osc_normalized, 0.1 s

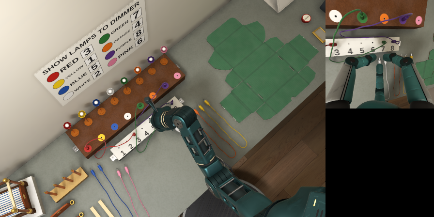R 503 -250 903, 12 -32 -94, -83 -56 8, 20, tips 0 -18 152, 15 9 152, -17 10 152. Base. Camera 352 89 2211, 13 -27 -96, -91 -41 0

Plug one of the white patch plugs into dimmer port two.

[-0.065, 0.009, -0.020, -0.075, -0.016, 0.185, 0.73, 0.000, 0.000, 0.000, 0.000, 0.000, 0.000, 0.000, 0.000, 0.000, 0.000, 0.000, 0.000]
